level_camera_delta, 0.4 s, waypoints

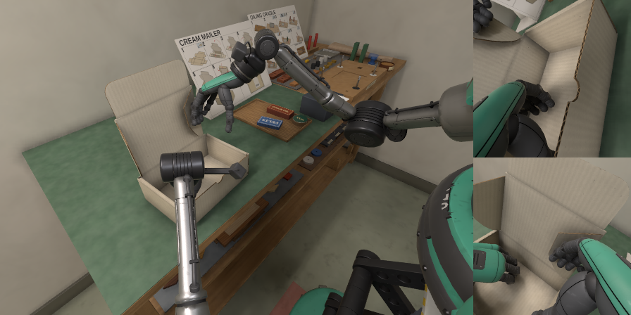R -66 318 502, -13 94 -32, -92 0 40, 77, tips 15 0 124, 23 92 126, 3 92 125, -12 93 122, -28 94 108. L -121 460 393, -16 99 0, 11 2 -99, 70, tips 13 -2 124, 20 -87 125, 4 -88 125, -12 -89 121, -28 -91 108. Base. Camera 477, -1 65 76, 100 1 0

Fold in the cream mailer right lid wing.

R530500500500498500502t500500500i500500500m501503500r500500500l500501500 L498520496498500499497t502496500i501500501m500500500r500499500l500499500 B500500500
